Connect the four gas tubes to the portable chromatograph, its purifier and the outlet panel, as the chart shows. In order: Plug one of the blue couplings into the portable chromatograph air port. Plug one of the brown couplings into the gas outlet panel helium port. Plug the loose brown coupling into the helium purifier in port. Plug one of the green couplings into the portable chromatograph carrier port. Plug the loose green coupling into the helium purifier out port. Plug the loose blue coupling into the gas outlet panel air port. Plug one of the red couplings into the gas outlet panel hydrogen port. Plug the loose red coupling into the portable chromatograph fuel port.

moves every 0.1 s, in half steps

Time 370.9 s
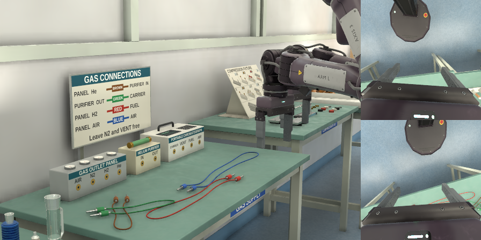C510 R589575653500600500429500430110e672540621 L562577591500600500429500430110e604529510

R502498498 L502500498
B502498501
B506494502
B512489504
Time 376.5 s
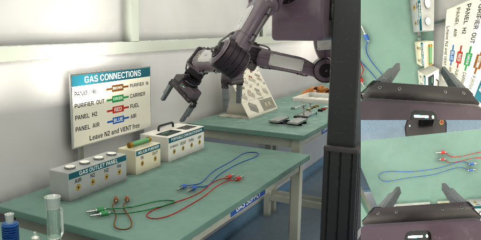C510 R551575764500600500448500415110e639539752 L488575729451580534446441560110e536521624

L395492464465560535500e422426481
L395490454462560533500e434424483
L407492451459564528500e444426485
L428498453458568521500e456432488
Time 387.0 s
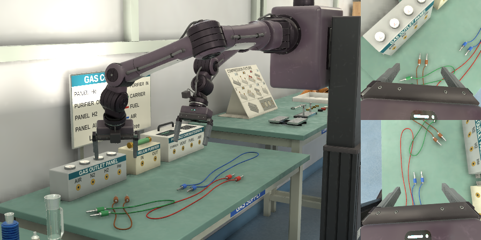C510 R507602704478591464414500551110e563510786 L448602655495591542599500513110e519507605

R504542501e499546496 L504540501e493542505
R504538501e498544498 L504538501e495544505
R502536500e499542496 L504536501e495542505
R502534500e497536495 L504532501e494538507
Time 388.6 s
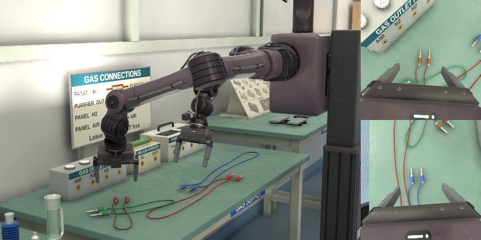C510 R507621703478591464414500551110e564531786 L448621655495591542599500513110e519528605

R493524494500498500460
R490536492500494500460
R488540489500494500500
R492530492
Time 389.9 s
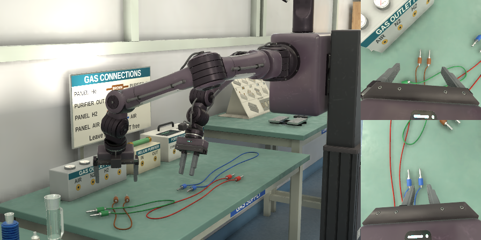C510 R504629701480591463412500548032e562536781 L448621655495591542599500513110e519528605

R497524487
R496532483
R494534482
R497532487
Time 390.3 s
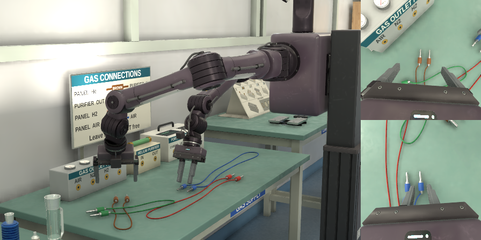C510 R502637697480591463412500548032e561540775 L448621655495591542599500513110e519528605

R499526494
R500514498
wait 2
R504498501500500500469
hold
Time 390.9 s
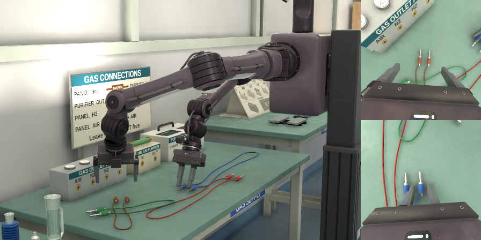C510 R502640697480591463412500548032e560543773 L448621655495591542599500513110e519528605

hold
hold
hold
hold
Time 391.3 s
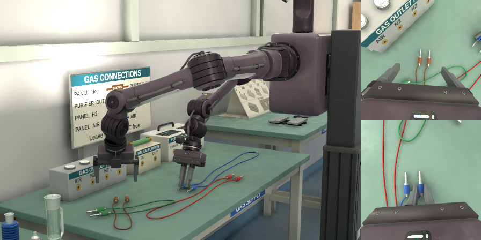C510 R502640697480591463412500548015e560543773 L448621655495591542599500513110e519528605

hold
hold
R502478500
R503458505500502500500
R508442526500510500500
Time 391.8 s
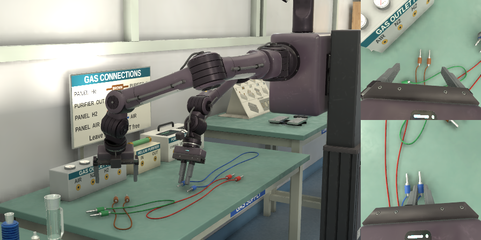C510 R502637697480591463412500548014e560540775 L448621655495591542599500513110e519528605

R517438551500518500500
R526458584500528500500
R535484608500538500500
R537496621498542500500
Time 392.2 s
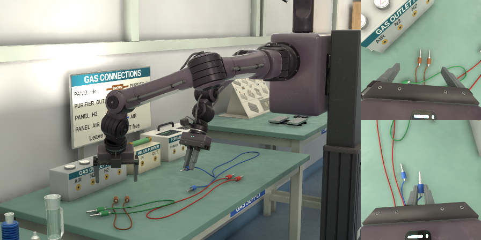C510 R506627711473591467422500562014e568535793 L448621655495591542599500513110e519528605

R539500621498542500500
R539502619500542498500
R539500619502542498500
R537500621502542500500e572492563
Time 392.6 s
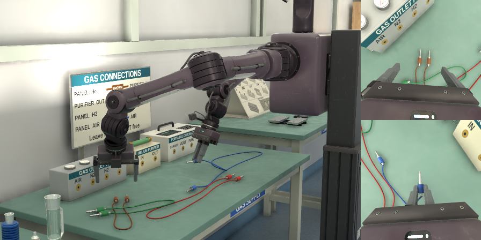C510 R516627741464591478449500586014e583535811 L448621655495591542599500513110e519528605

R539500621500542500500e576490556
R540500624500542500500e579488550
R540500624500542500500
R539500621500542500500
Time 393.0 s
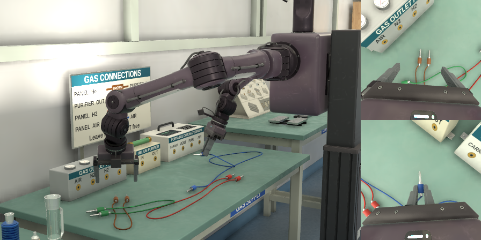C510 R523627764459591489476500597014e602532823 L448621655495591542599500513110e519528605

R539500621500542500500
R541500622502542500500
R541500622500542498500
R541500622500542498500e561488512
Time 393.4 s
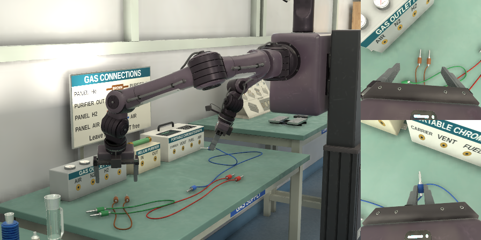C510 R532627791458591503508500600014e620532828 L448621655495591542599500513110e519528605

R540500624502542500500
R540500624502542500500
R537502619500542500500
R515510608500534500500
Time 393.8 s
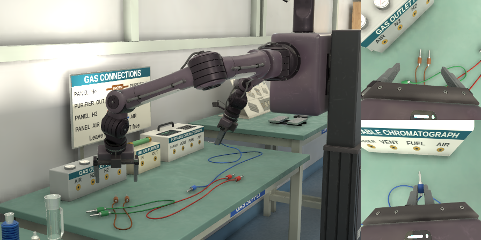C510 R541627821462591518543500590014e633530829 L448621655495591542599500513110e519528605

R490520590500524500500
R474522562500514500500
R470518532
R483508513502500500500
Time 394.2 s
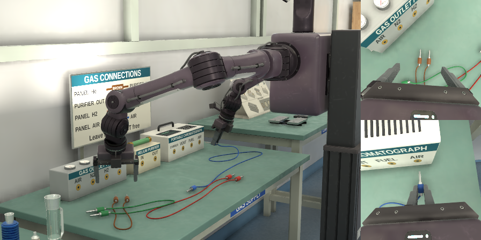C510 R537632835465591522553501585014e628532828 L448621655495591542599500513110e519528605

R497500503
hold
hold
R491498504
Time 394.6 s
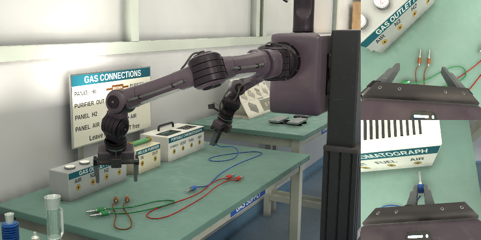C510 R536632836464591522553500585014e627532828 L448621655495591542599500513110e519528605

R479498510e472496498 L502498500
R479498514
R481498512
R483498511
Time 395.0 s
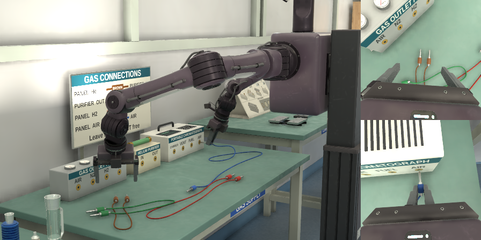C510 R532632838465591522553500585014e623532828 L448621655495591542599500513110e519528605

R483498513
R482498515
R480498514502502502500
R478496516
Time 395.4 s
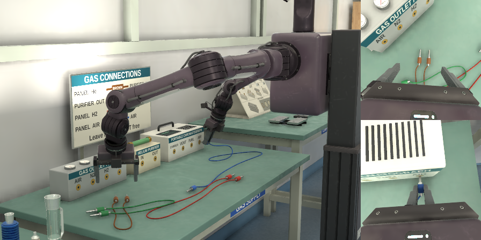C510 R528632840464591522553500585014e619533827 L448620655495591542599500513110e519528605

R478496518
R475496519
R470496522
R475496519
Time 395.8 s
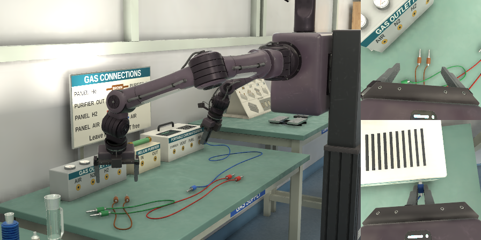C510 R525632842465591521553500585015e615533827 L448620655495591542599500513110e519528605

hold
hold
hold
R494498507 L499516506500500500460
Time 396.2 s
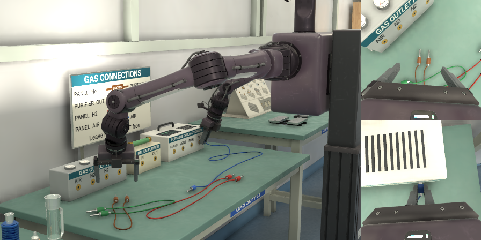C510 R525632842465591521553500585014e615533827 L448620655495591542599500513110e519528605

R502498502502500502517 L496532507500500500460
R502498500502500502500 L496538507500500500460
R502498500 L499534506
L502520500500500502460
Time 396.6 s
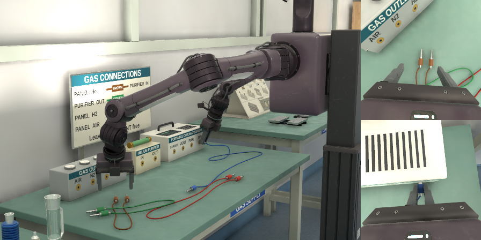C510 R525632842465591522553500585014e616533827 L446628656495591542599500512081e516530608

L502504498500500502460
L502496500500500500464
hold
hold
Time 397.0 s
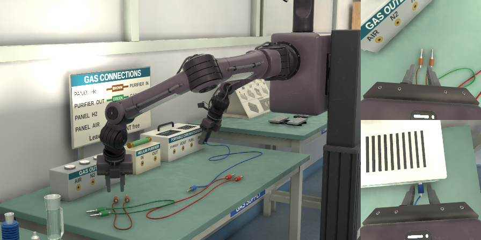C510 R525632842464591522553500585031e616533827 L446629656495591542599500512031e516530608

R504496499
R514486493
R528474486500502500500
R546464475500506500500 L504498499
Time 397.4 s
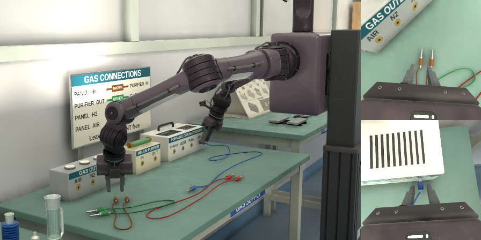C510 R527629841464591523553500585031e620532828 L446629656495591542599500512031e516530608

R560458470500514500500
R566466470500532500500
R570480471500552500500e516492502
R568486472500560500500e498494500
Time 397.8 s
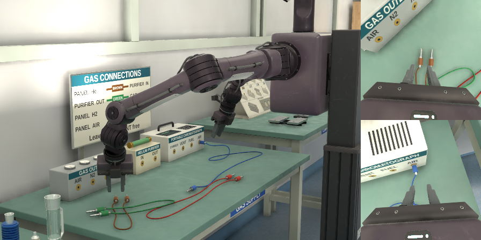C510 R541622834470590530572500570031e629529829 L447629656495591542599500512031e516530608

R565488474500562500500e486496499
R565490476500558498500e482504500
R560490479500554498500e477504501
R547494482498542500500e480498500
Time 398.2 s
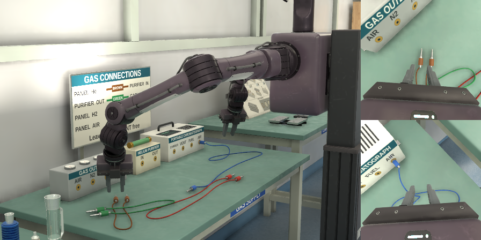C510 R555619828486590540594500533031e628529829 L447629656495591542599500512031e516530608

R531496489500528500500e481492502
R518498494500514498500
hold
hold
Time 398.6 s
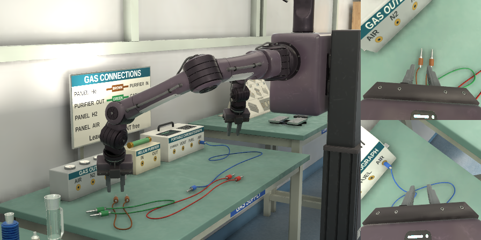C510 R558619826491591541598500521031e626528829 L447629656495591542599500512031e516530608

hold
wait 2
R502500500
R502502500
hold
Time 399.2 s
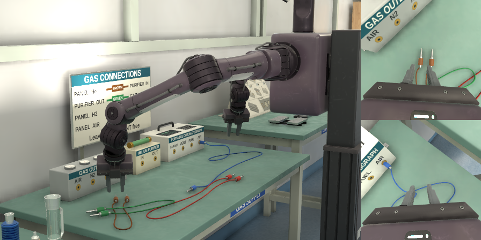C510 R558619826491591541598500521031e625528829 L447629656495591542599500512031e516530608

hold
hold
L500510508
L500522516
L500530520
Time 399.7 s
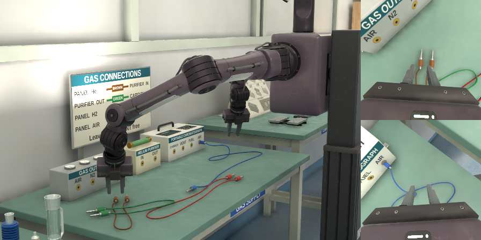C510 R558619826491591541598500521031e625528829 L446632658495591542599500512031e515531610

L500534520
L500532516
L500524508
L502512502
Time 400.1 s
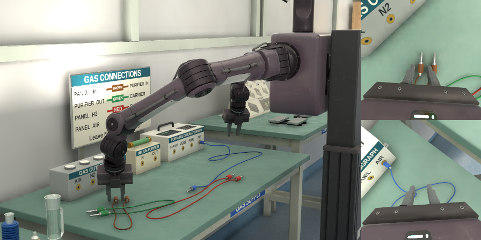C510 R558619827491591541598500521031e625528829 L446639661495591542599500512031e512534614

hold
L504498501
L504498501500500500469
hold
hold
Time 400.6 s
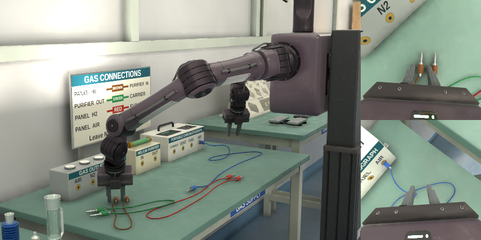C510 R558619827491591541598500521031e625528829 L446640661495591542599500512031e512534614

hold
hold
hold
hold
hold
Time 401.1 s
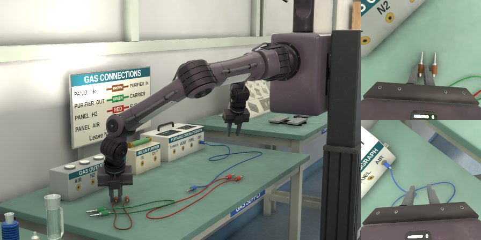C510 R558619826491591541598500521031e625528829 L446640661495591542599500512014e512534614

L502480500
L503460503500498502500
L508440518500490502500
L518434537500478500500
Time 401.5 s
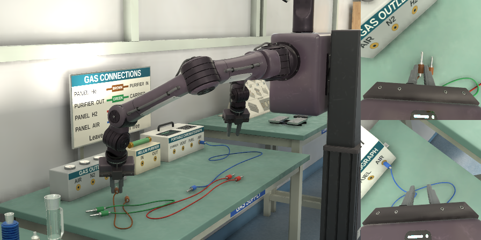C510 R558619826491591541598500521031e625528829 L447630664492591542598501518014e514532610

L531454564500462500500
L540482587500448500500
L544496598500442500500
L546498598502442500500e478502524
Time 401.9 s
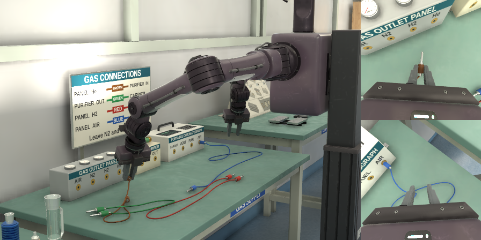C510 R558619827491591541598500521031e625528829 L455627682477591535584500554014e517531607

L546498596502442500500
L538500595502442500500
L515512587500452500500
L491520576500466500500
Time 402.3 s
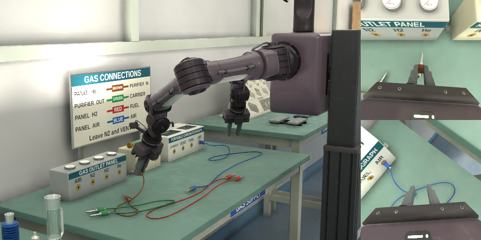C510 R559619827491591541598500521031e625528829 L461629702465591525558500582014e509533618

L476520554500482500500
R500498498 L475516529500492500500
L486508509
L496500501
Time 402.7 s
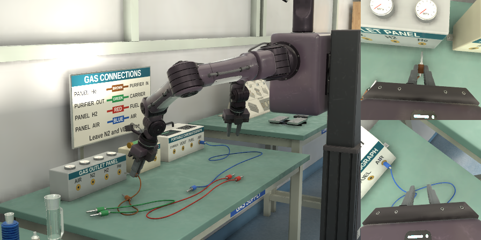C510 R558619827491591541598500521031e625528829 L457632708464591522553500585014e504536628

hold
hold
hold
hold
L500498498
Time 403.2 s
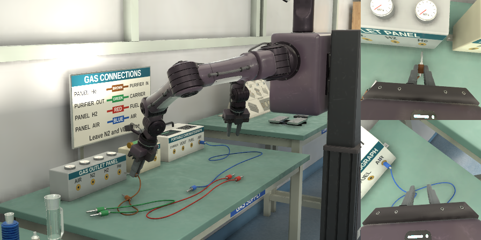C510 R558619827491591541598500521031e625528829 L456632708464591522553500585014e504536628

hold
L500498498
hold
hold
L493498505
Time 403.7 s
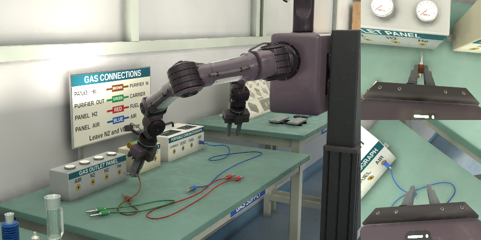C510 R558619827491591541598500521031e625528829 L456632708464591523553500585014e504536628

L483498511
L479498512
L479498512
L481498512
